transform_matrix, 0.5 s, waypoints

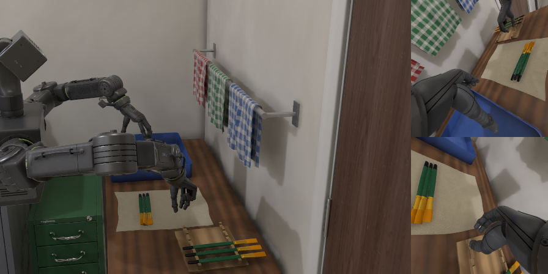R 507 -124 86, -8 -10 -99, 74 66 -12, 24, tips 13 21 104, 20 57 105, 5 58 105, -8 34 55, -18 33 50. L 430 270 182, 0 0 -100, -82 57 0, 81, tips 13 10 103, 18 -89 104, 3 -90 105, -11 -90 102, -24 -88 86. Base. Camera 205 -1436 781, 26 91 -33, 96 -27 2
right matrix: -0.667 0.741 -0.079 0.507 0.745 0.660 -0.095 -0.124 -0.018 -0.122 -0.992 0.086; gripper: 0.024; thumb: 0.013 0.021 0.104; index: 0.020 0.057 0.105; middle: 0.005 0.058 0.105; ring: -0.008 0.034 0.055; little: -0.018 0.033 0.050
left matrix: -0.573 -0.820 -0.003 0.430 -0.820 0.573 -0.001 0.270 0.003 0.002 -1.000 0.182; gripper: 0.081; thumb: 0.013 0.010 0.103; index: 0.018 -0.089 0.104; middle: 0.003 -0.090 0.105; ring: -0.011 -0.090 0.102; little: -0.024 -0.088 0.086
base: 0.000 0.000 0.000

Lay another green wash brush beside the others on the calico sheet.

right matrix: -0.974 0.219 -0.051 0.567 0.224 0.940 -0.256 -0.232 -0.008 -0.261 -0.965 0.068; thumb: 0.013 0.022 0.104
left matrix: -0.573 -0.820 -0.003 0.430 -0.820 0.573 0.000 0.270 0.002 0.003 -1.000 0.182
